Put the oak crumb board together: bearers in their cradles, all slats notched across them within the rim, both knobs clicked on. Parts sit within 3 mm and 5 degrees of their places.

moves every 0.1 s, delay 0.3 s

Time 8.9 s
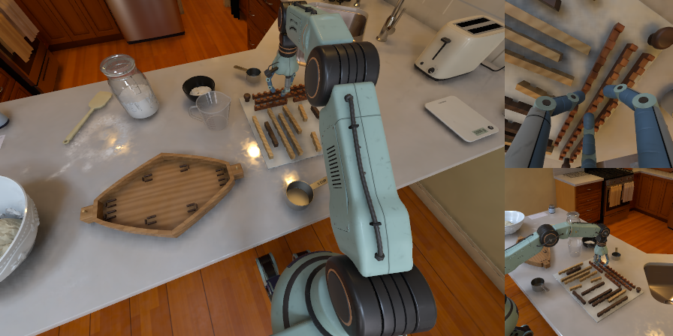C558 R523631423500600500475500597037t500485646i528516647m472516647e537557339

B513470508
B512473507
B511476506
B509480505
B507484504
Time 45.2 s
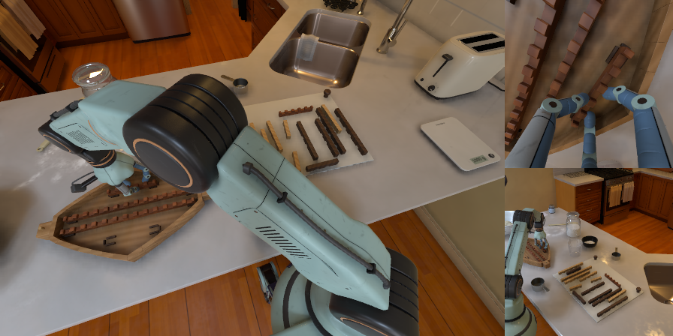C558 R405640320500600498472502596029t500492646i525517647m475516647e480544291

hold
Rt500495500
Rt500496501i500499500m500499500
hold
Ri499498500
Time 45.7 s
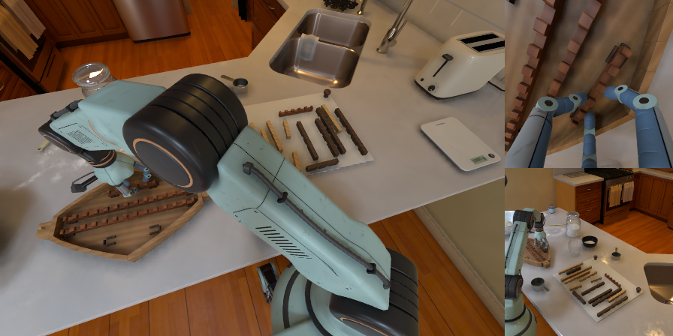C558 R405640320500600498472502596037t500487645i528518647m472518647e480544291

hold
hold
R500488500
R502476501
R514469505
R529471511
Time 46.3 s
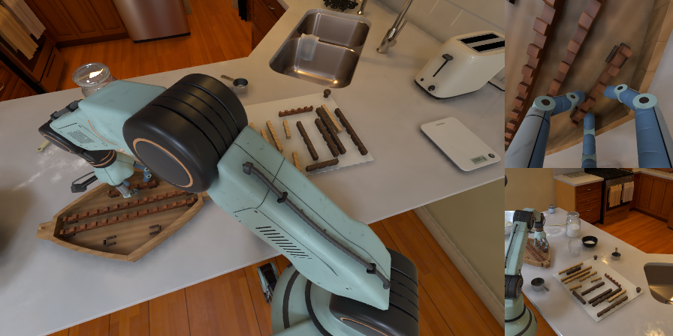C558 R405639320500600498472502596037t500484646i527517647m472517647e480543291

R545478517
R555486521
R560493523
R562497523
R561499523
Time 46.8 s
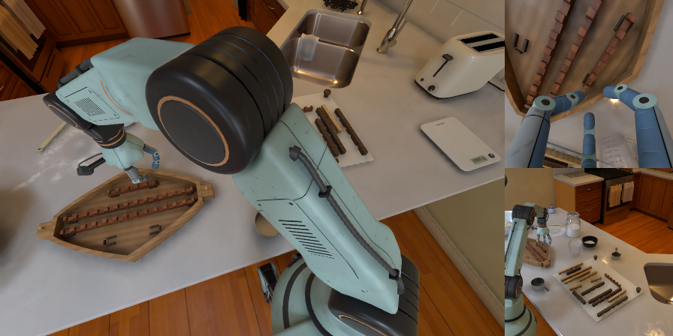C558 R423626327499600498472501596037t500484646i527517647m472517647e495529291

R561499525
R560500526501501499500
R560500528
R558500531
R556500533
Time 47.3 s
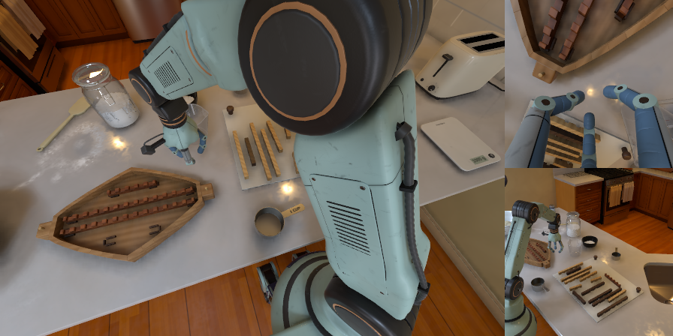C558 R456625341499600499473501596037t500484646i527517647m472517647e514519292

R555500536
R553501537
R552500540500501499500
R550500543
R548500545501501499500
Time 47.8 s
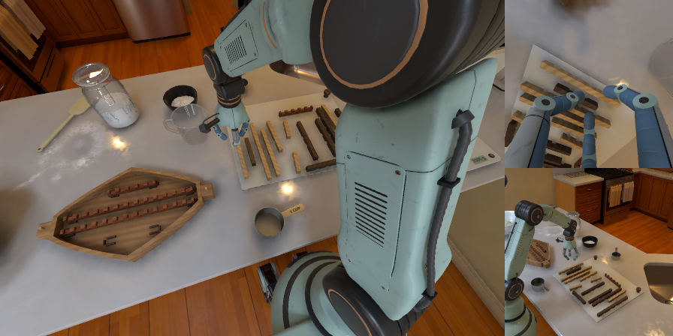C558 R486625360499600499473501596037t500484646i527517647m472517647e525517296

R546501546
R546501548
R545502548
R545503548
R542506545
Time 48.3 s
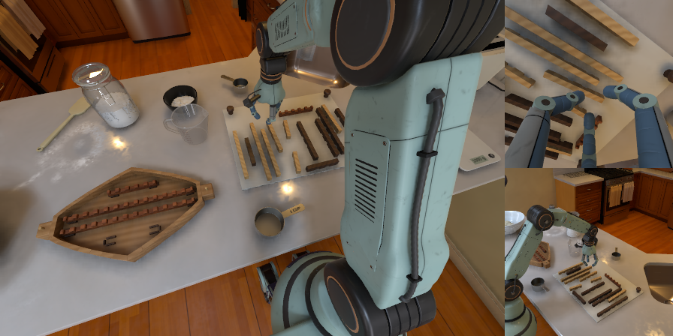C558 R512625384499600499475501597037t500484646i527517647m472517647e532523309

R536510538501501499500
R529514530
R518517519
R506518508
R501512502
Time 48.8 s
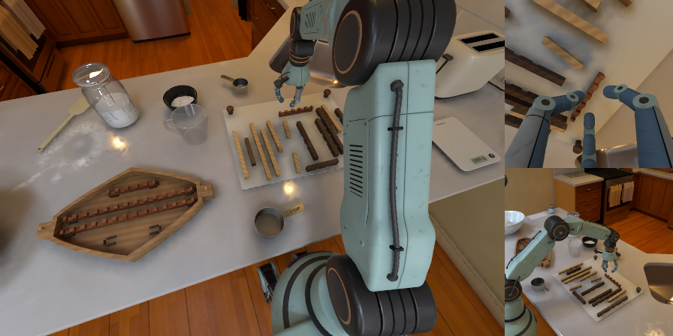C558 R533629407500600499475501597037t500484646i527517647m472517647e540537325

hold
hold
hold
R501506500
R502512499501500500500
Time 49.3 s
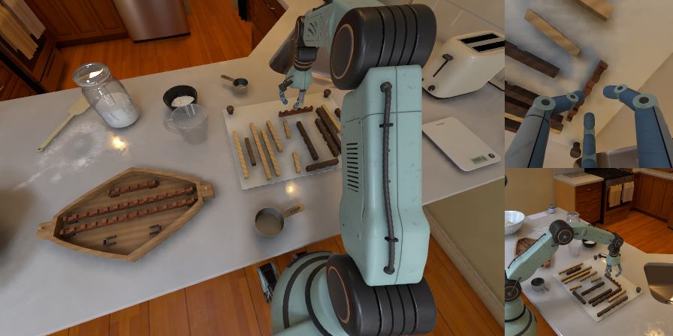C558 R535634409500600500475500597037t500484646i527517647m472517647e540540327

R502514499
R500513500
R500513500
R500509500
R500505500
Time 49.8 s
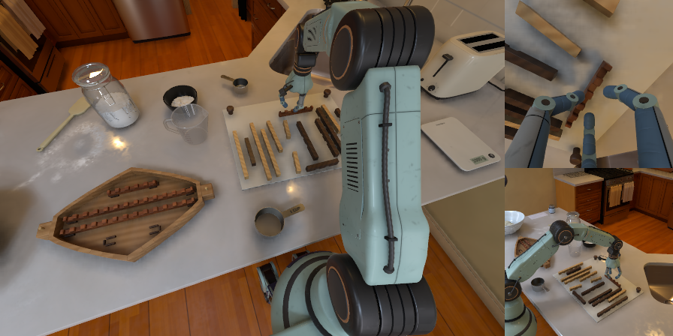C558 R536640409500600501475499597037t500484646i527517647m472517647e540541328

hold
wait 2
Rt500505500i497498500m503497499
hold
Rt500505500m503498500
Rt500506499
